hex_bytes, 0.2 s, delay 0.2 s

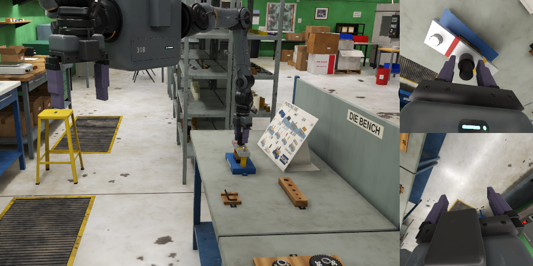R -233 169 773, 0 100 0, -61 0 -79, 94. L 218 590 1841, 0 100 0, 53 0 -85, 50. Base. Camera 730, 1 29 96, 100 -3 0

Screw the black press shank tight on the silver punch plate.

8008008008008008000007FD8068007FD800318791800800800
